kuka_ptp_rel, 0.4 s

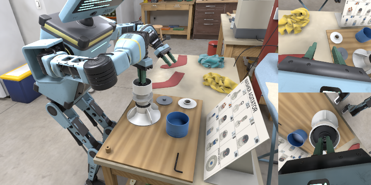R joints 122 25 -84 112 -83 96 -151, 419 -66 995, 0 -1 -100, -85 52 -1, 12. L joints 98 73 -76 132 -131 55 49, 514 261 966, 70 -26 -67, -35 -94 0, 52. Torso joints 407. Camera 698 -890 1443, -29 81 -51, 95 31 -5

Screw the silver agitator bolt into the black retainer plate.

R: PTP_REL {A1 -0.32, A2 0.06, A3 -0.18, A4 0.13, A5 -0.38, A6 -0.19, A7 0.02}
R: GRIP(0.0)
